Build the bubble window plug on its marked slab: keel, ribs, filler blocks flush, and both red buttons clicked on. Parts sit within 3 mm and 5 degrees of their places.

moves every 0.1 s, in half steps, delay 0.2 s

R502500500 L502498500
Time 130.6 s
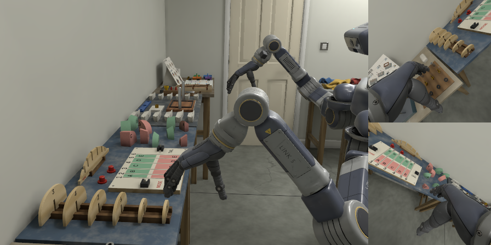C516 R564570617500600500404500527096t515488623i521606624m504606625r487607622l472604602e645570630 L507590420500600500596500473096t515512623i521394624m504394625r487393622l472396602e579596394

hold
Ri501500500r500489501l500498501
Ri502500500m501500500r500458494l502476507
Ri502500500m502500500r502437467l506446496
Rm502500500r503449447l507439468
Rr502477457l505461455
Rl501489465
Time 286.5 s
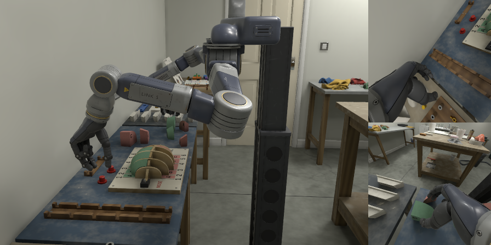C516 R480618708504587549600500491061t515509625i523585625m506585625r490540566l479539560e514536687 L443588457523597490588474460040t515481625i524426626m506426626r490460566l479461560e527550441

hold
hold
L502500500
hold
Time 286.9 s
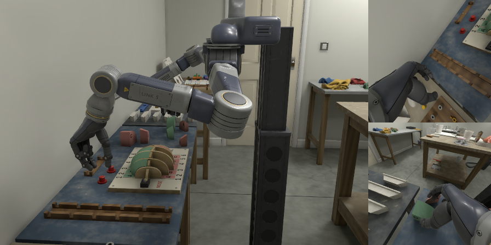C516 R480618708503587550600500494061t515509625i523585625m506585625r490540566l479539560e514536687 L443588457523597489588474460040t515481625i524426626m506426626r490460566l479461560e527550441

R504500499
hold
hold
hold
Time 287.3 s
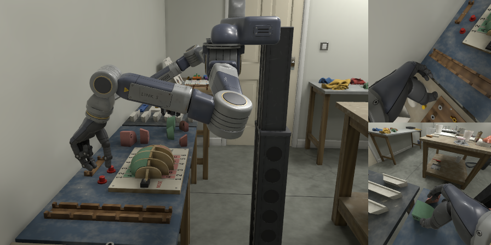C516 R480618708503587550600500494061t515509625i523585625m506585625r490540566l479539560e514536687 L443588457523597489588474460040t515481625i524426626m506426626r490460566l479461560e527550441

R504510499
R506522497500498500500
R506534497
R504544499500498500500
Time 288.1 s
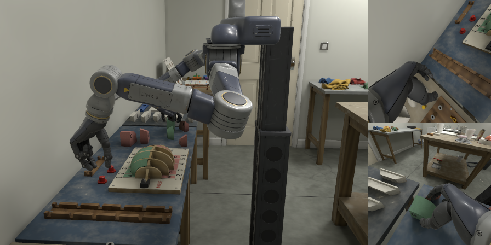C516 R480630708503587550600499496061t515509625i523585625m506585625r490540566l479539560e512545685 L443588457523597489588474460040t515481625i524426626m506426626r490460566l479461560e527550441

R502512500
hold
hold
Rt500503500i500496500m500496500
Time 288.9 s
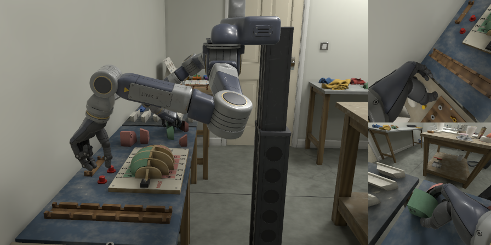C516 R480635708503587550600500496054t515512625i523580625m506581625r490540566l479539560e511547684 L443588457523597489588474460040t515481625i524426626m506426626r490460566l479461560e527550441

Rt500504500i500495500m500495500
Rt500504500i500495500m500495500
Rt500504500i500495500m500495500
Rt500499500i501500500m500495500
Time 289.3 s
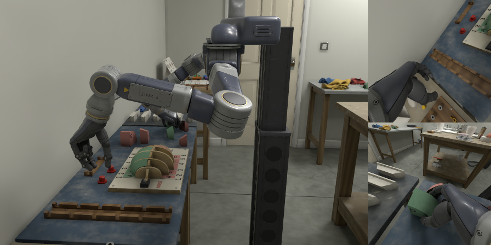C516 R480635708503587550600500496045t515515625i523575625m506576625r490540566l479539560e511547684 L443588457523597489588474460040t515481625i524426626m506426626r490460566l479461560e527550441

Rt500504499i500499499m500499499
Rt500510498i500497499m500498498r500501498l500501498
Rt500515498i499494499m500496498r500500497l501500497
R502498498t501512499r500500497l501500497
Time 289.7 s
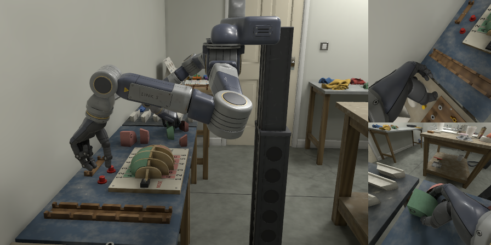C516 R480635708503587550600500496043t515516624i524574625m506574625r490540566l479539559e511547684 L443588457523597489588474460040t515481625i524426626m506426626r490460566l479461560e527550441

R498486484500506500500m500494499r500500497l501500497e489490498
R492470465500514500500r500500497
R484448436500526500500t501511498r500500497l500500498
R477428408500536500500r500500497l500500498e474482492
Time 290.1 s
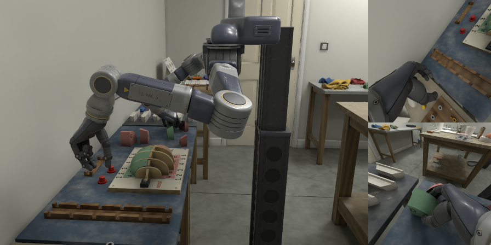C516 R480633705504587550600499492041t515517625i523573625m506574625r490540562l479539556e510546684 L443588457523597489588474460040t515481625i524426626m506426626r490460566l479461560e527550441

R473422393500540500500e453458485
R472428385500544500500r500501497l500501498e444446478
R471448383500546500500e441460471
R471470383500546500500e451490469
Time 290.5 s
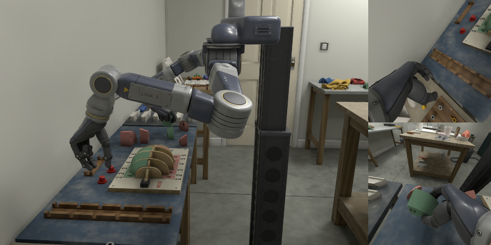C516 R474617682519587546593500462041t515517624i523573625m506574625r491540559l479539553e502538681 L443588457523597489588474460040t515481625i524426626m506426626r490460566l479461560e527550441

R474486385500546500500r499501499l500501499e459506470
R474492385500546500500e456504466
R472494385500546500500e465506469
R472494385498546500500i500494499r500501499l500501499e471516472
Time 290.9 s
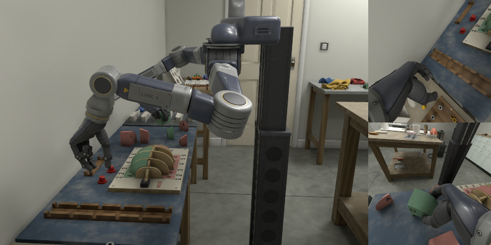C516 R468612656534586538575500434041t515517624i523573625m506574625r490541557l479541552e492536675 L443588457523597489588474460040t515481625i524426626m506426626r490460566l479461560e528550441

R474496385498546500500e480520477
R474494385500546502500e482518478
R474494385500546502500e485518480
R474494385498548500500e487522482
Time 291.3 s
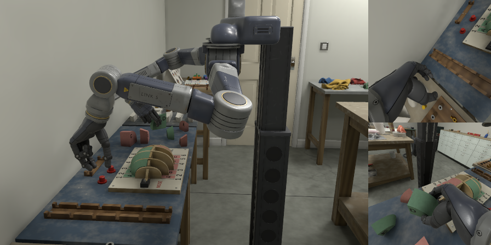C516 R463611634543586526552500415041t515517624i524573625m506574625r490542556l478542551e487540669 L443588457523597489588474460040t515481625i524426626m506426626r490460566l479461560e528550441

R474496385498548500500e489526481
R474494387500546500500e491524481
R475494393500544502500e489516481
R478496402498540502500e489512483
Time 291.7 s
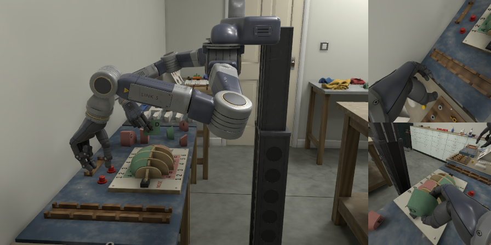C516 R457610608549586510520500402041t515517624i524573625m506574625r490542556l478542551e484544665 L443588457523597490588474460040t515481625i524426626m506426626r490460566l479461560e528550441

R484496428498530502500e490506487
R491498455498520500500e495502493
R495498481e499504496
R499500494500504502500e500502498
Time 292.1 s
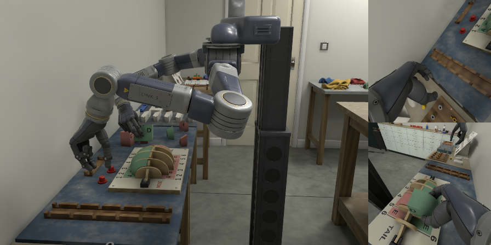C516 R452609588550586498495500400041t515517624i524573625m506574625r490542556l478542551e482545663 L443589457523597490588474460040t515481625i524426626m506426626r490460566l479461560e528550441

hold
hold
hold
hold
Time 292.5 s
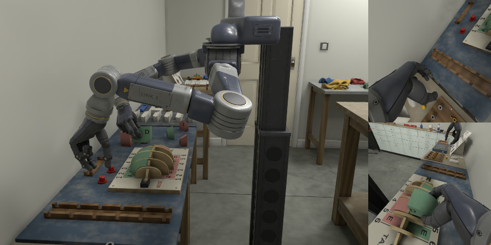C516 R452609587550587496492500400041t515517624i524573625m506574625r490542556l478542551e482545663 L443588457523597490588474460040t515481625i524426626m506426626r490460566l479461560e528550441

hold
R503498504
hold
hold
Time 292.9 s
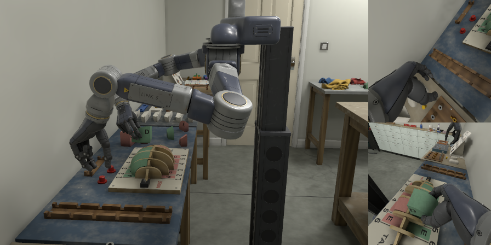C516 R452609587550587496492500400041t515517624i524573625m506574625r490542556l478542551e482545663 L443588457523597490588474460040t515481625i524426626m506426626r490460566l479461560e528550441

hold
R502502502498502498500
R502506502497504496500
R502512502497504494500
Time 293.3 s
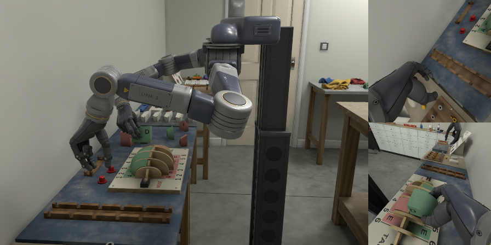C516 R452609587550587496492500400041t515517624i524573625m506574625r490542556l478542551e483546663 L443588457523597490588474460040t515481625i524426626m506426626r490460566l479461560e528550441

R502520500497504494500
R500528500
R498532500t502512499r500501500
R490530502
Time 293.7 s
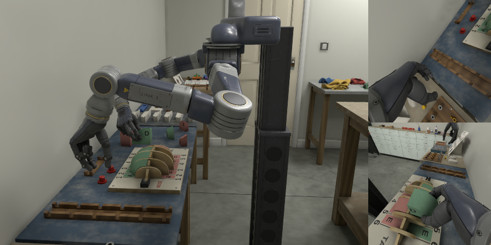C516 R452613586553585492489498401041t515517624i524573625m506574625r490542556l478542551e483550662 L443588457523597490588474460040t515481625i524426626m506426626r490460566l479461560e528550441

R480524501e484508474
R472518502
R470518505
R478524503
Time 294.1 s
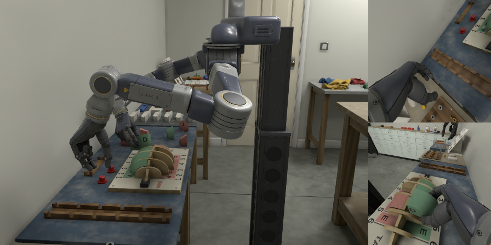C516 R448619586553584492489498401041t516517625i524573625m506573625r490543556l478542551e480552657 L443588457523597490588474460040t515481625i524426626m506426626r490460566l479461560e528550441

R490530502
R498536502
R502538502
R502530502
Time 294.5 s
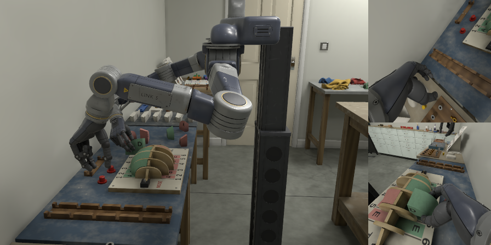C516 R444626587553584492489498401041t516517625i524573625m506574625r490543556l478542551e479556652 L443588457523597490588474460040t515481625i524426626m506426626r490460566l479461560e528550441

R502518502
R502508502
hold
hold
